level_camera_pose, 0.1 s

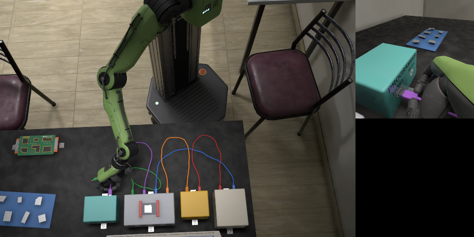R -311 1442 257, 6 85 -53, -99 -1 -13, 5, tips 19 32 107, 18 58 109, 6 46 62, -10 44 55. Base. Camera 1471, -2 93 37, 100 2 0
R422860314506585447401499487005t500500500i500500500m500500500r500500500 B500500500

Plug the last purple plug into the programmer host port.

R422860314506585447401499487000t501511494i503489493m500499500
